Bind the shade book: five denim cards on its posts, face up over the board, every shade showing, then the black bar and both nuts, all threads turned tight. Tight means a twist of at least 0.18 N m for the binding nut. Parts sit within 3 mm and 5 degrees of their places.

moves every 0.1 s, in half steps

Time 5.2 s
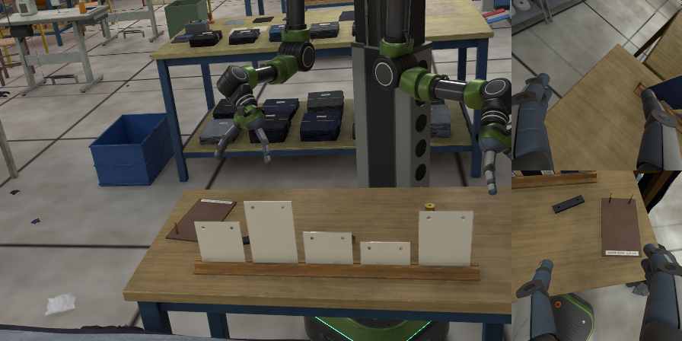C526 R473670625476576439404490525126t500425646i512574647m488574647e519631733 L634670548520569431411483457126t500575645i512426647m488426647e589631665

R501498502 L501498502
B503498500
B511491500
B522482500
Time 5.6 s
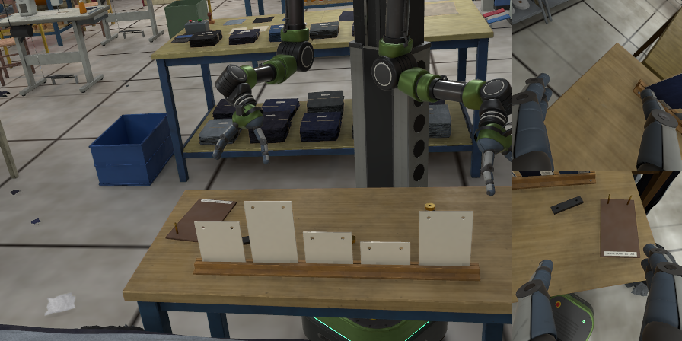C526 R471670624476576439404489525126t500425646i512574647m488574647e517631733 L632670548520570431411482457126t500575645i512426647m488426647e587631664

B532474500
B541468500
B547462499
B550460499
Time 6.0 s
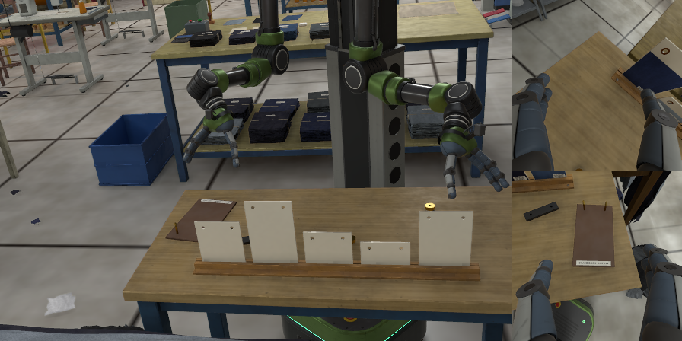C526 R447670624476576439404490525126t500425646i512574647m488574647e496631732 L608669548520569431411483457126t500575645i512426647m488426647e566631664

B549460500
B547463500
B541467500
L506500504 B533473500
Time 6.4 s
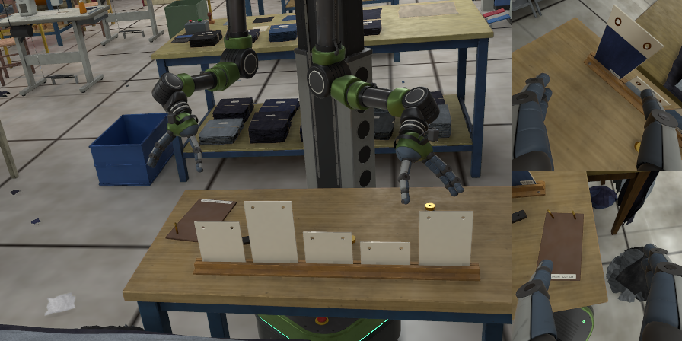C526 R422670623476576439404490525126t500425646i512574647m488574647e471631732 L583669547520569431411483457126t500575645i512426647m488426647e541631663

B524481500
B514490500
hold
hold
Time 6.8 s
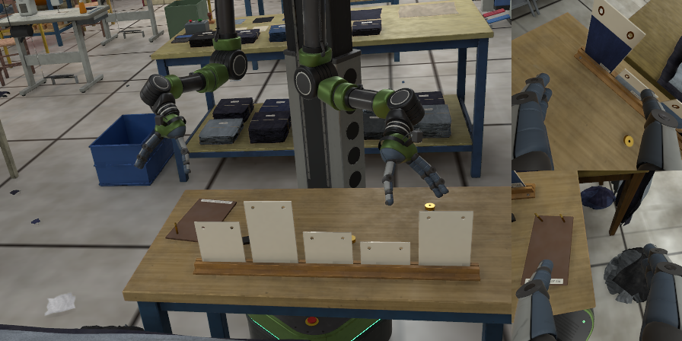C526 R416670623477576439404490525126t500425646i512574647m488574647e463632732 L577669546520569431411483457126t500575645i512426647m488426647e532631662

hold
hold
hold
hold
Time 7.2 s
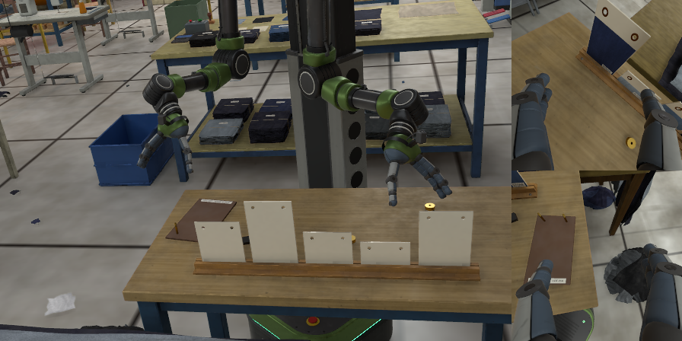C526 R417670622476576439404490525126t500425646i512574647m488574647e463631731 L578670546520570431411483457126t500575645i512426647m488426647e533631662

hold
hold
hold
hold
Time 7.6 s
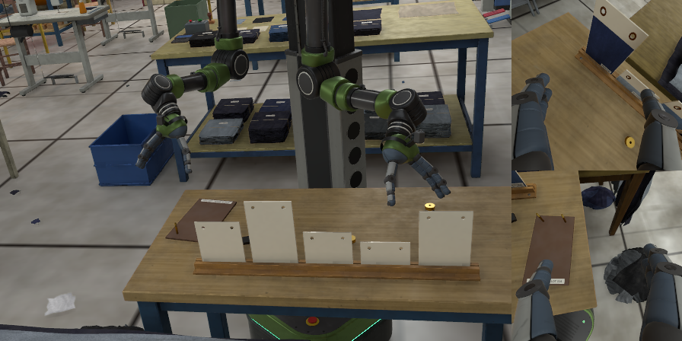C526 R417670622476576439404490525126t500425646i512574647m488574647e463631731 L578670546520569431411483457126t500575645i512426647m488426647e532631662

hold
hold
R499500503
R498498505t500504500i500496500m500496500 L497498504t500496500i500504500m500504500
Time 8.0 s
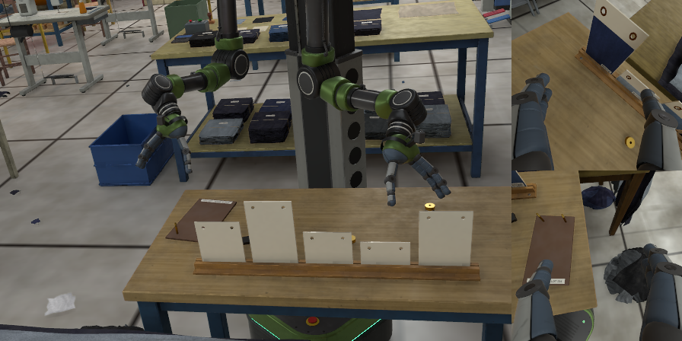C526 R417670622476576439404490525126t500425646i512574647m488574647e463631731 L578670546520570431411483457126t500575645i512426647m488426647e532631662

R493492521500504500500t500512500i500488500m500488500 L486496503492500497500t500495500i500505500m500505500
R481484543499508498500 L465492502484502495500t500495500i500505500m500505500
R464478571497514499500t500511499i500489499m500489499 L436490501472504489500t500495500i500504500m500504500
R450472596496520497500t500511499i500490499m500490499 L411486502463508485500t500497501i500502501m500502501
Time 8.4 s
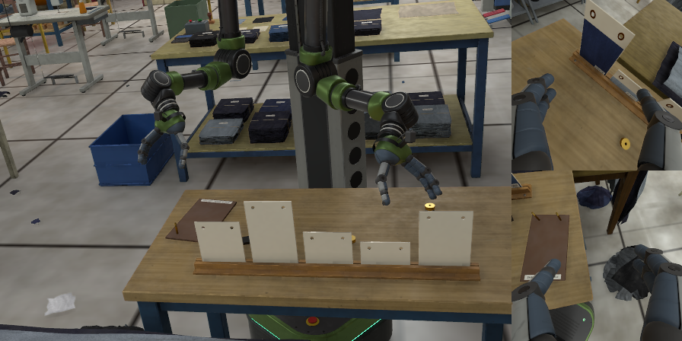C526 R413668629474576440405491529105t500439646i512560647m488560647e464632734 L572669546522563425410482460119t500568646i512432647m488432647e530630666

R439470615496522497500t500511500i500489500m500489500 L393488504460514482500t500493502i500506501m500506501
R435470626496524497500t500512500i500488500m500488500 L384490504457518481500t500498500i500501500m500501500
R434472629496524497500t500513500i500487500m500487500 L377494505457522481500t500494501i500505501m500505501
R435474630496524497500t500512500i500488500m500488500 L375498504457526481500t500502499i500499499m500499499
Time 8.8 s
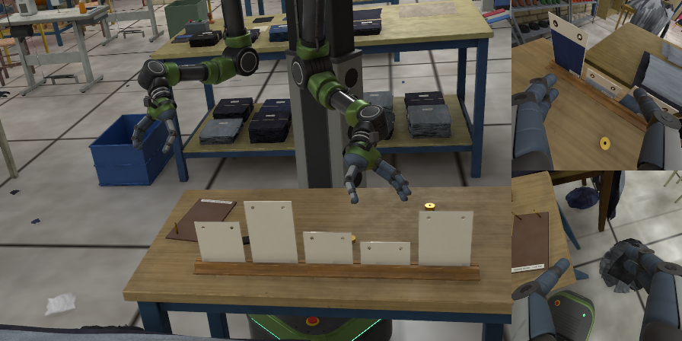C526 R403664648468575442409493541076t500453645i512546646m488546646e471632740 L553667546519542411405484472111t500564647i512436648m488436648e529628677

R433476631496524497500t500512500i500488500m500488500 L370502504460530482500t500503499i500499499m500499499
R433480631498522496500t500512500i500488500m500488500 L369504501460532482500
R432484632498522496500t500512500i500488500m500488500 L361504500462534483500
R431486630498524496500t500512500i500488500m500488500 L358504497463536485500
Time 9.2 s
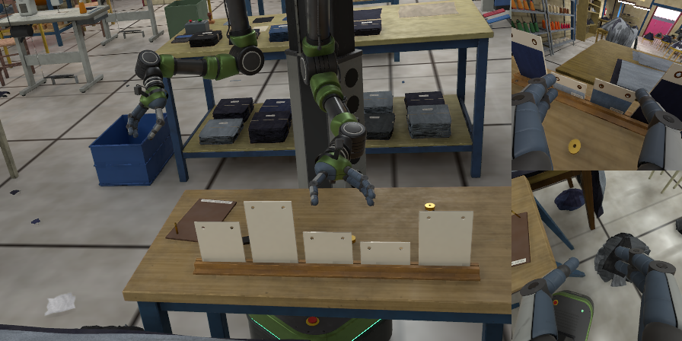C526 R392661668463575444414496552049t500467646i512532647m488532647e476631741 L532667545507521403401490491115t500567646i512435647m488435647e534627681

R429490631496524497500t500512500i500488500m500488500 L354504494466534486500
R431492630496524497500t500502500i500499500m500499500 L355506492469534486500
R433494629497524499500t500505499i500496499m500496499 L357504486474530488500
R436498623499524498500t500503500i500497500m500497500 L362504483478526491500
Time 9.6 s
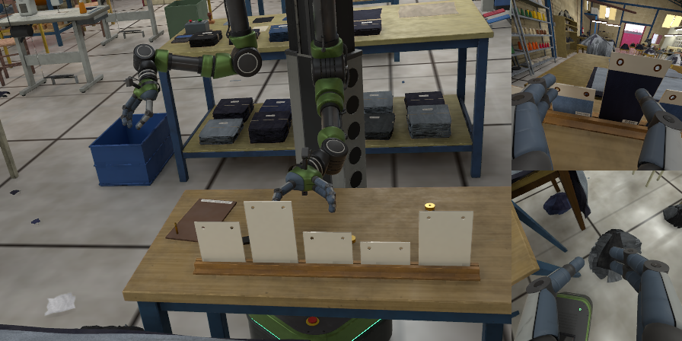C526 R381659689457574448422499562035t500474645i512526646m488526646e476631738 L509667543491505401400497509116t500567646i512434647m488434647e541629676

R445500605499522498500t500505500i500495500m500495500 L382500483484518495500
R457502584499518498500i500496500m500496500 L408500485489512496500
R473502554499512498500i500499500m500499500 L442498491
Rt500507498i500495499m500495499
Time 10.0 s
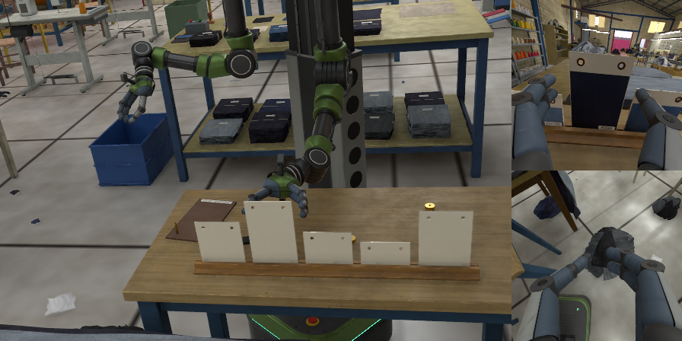C526 R374660701454574451428500569027t500478645i512522646m488522646e473632737 L495668541485500401401500515116t500567646i512434647m488434647e543630668

Rt500502500i500499500m500499500
Rt500506498i500495499m500495499
Rt500497501i500500501m500500501
hold
hold
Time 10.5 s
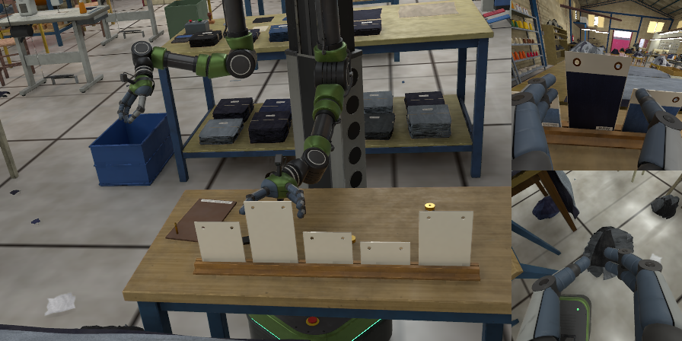C526 R374660702453574452428500570022t500481645i512519647m488519647e472632737 L494667541484500401401500516116t500567646i512434647m488434647e543631668

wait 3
R503498501 L503498501
hold
hold
L503500487
L502502472
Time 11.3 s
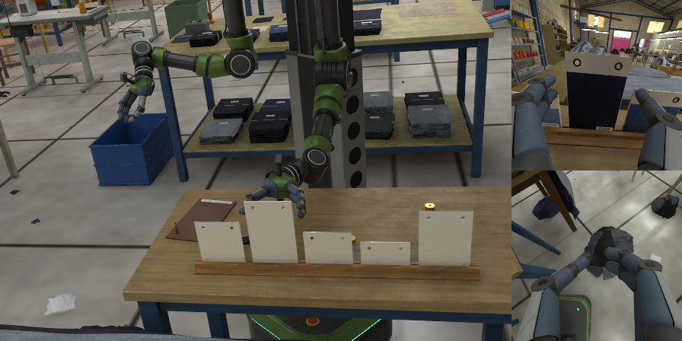C526 R374660702453574452428500570024t500479645i512520647m488520647e472632737 L494667541484500401401500516116t500567646i512434647m488434647e543631667

L501502462
L499502458
L497502463
L499500471
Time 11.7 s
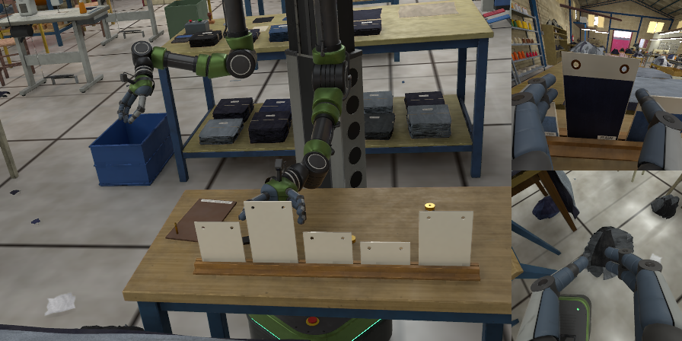C526 R374660702454574452428500570024t500479645i512520647m488520647e472632737 L494668534484500401401500516116t500567646i512434647m488434647e541631662

L498500483
L501498493
hold
hold
